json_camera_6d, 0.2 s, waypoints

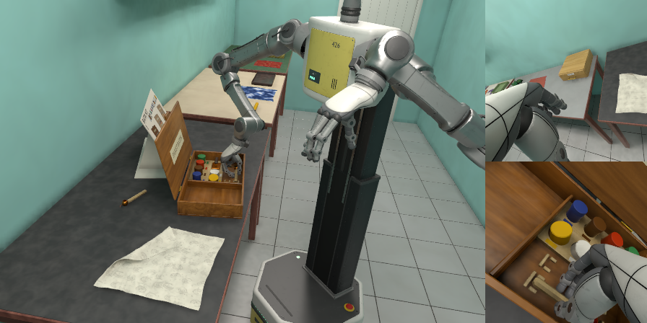R -34 54 1719, 29 83 47, -96 25 15, 12, tips 16 34 134, 26 62 135, 7 63 136, -11 47 60. L 193 -32 844, -6 88 46, 86 -19 48, 104, tips 9 10 133, 25 -112 135, 7 -113 135, -11 -113 131. Base. Camera 868, 6 -89 -46
{"right": {"position": [-0.034, 0.054, 1.719], "rotation": [-0.010, 0.498, -0.867, -0.956, 0.249, 0.154], "gripper": 0.012, "thumb": [0.016, 0.034, 0.134], "index": [0.026, 0.062, 0.135], "middle": [0.007, 0.063, 0.136], "ring": [-0.011, 0.047, 0.060]}, "left": {"position": [0.193, -0.032, 0.844], "rotation": [-0.509, -0.424, 0.749, 0.859, -0.192, 0.475], "gripper": 0.104, "thumb": [0.009, 0.010, 0.133], "index": [0.025, -0.112, 0.135], "middle": [0.007, -0.113, 0.135], "ring": [-0.011, -0.113, 0.131]}, "base": [0.000, 0.000, 0.000]}

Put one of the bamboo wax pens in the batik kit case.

{"right": {"position": [-0.034, 0.054, 1.720], "rotation": [-0.002, 0.498, -0.867, -0.957, 0.252, 0.146], "gripper": 0.020, "thumb": [0.016, 0.031, 0.134], "index": [0.026, 0.068, 0.135], "middle": [0.007, 0.067, 0.136], "ring": [-0.011, 0.046, 0.060]}, "left": {"position": [0.193, -0.033, 0.845], "rotation": [-0.509, -0.424, 0.749, 0.859, -0.191, 0.476], "gripper": 0.104, "thumb": [0.009, 0.010, 0.133], "index": [0.025, -0.112, 0.135], "middle": [0.007, -0.113, 0.135], "ring": [-0.011, -0.113, 0.131]}, "base": [0.000, 0.000, 0.000]}
